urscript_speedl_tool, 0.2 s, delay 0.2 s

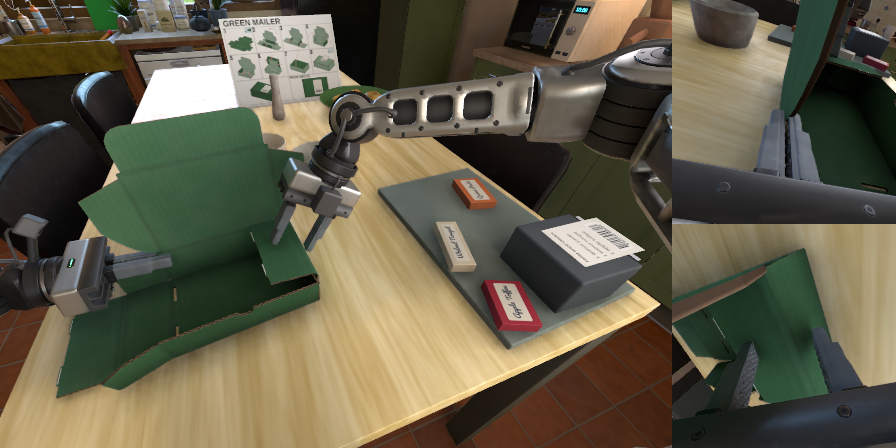R -69 328 327, -47 85 -24, 82 52 24, 50. L -278 346 300, 89 16 43, 44 -3 -90, 2. Base. Head -15 42. Camera 398, 0 67 74, 100 0 0

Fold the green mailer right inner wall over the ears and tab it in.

speedl(in_tool([0.001, 0.009, 0.031, -0.94, 0.08, -0.16]), a=5) # right
rq_move(172) # right
speedl(in_tool([0.000, 0.000, 0.000, 0.00, 0.00, 0.00]), a=5) # left
rq_move(255) # left
set_base([0.000, 0.000, 0.00])
set_head([0.00, 0.00])
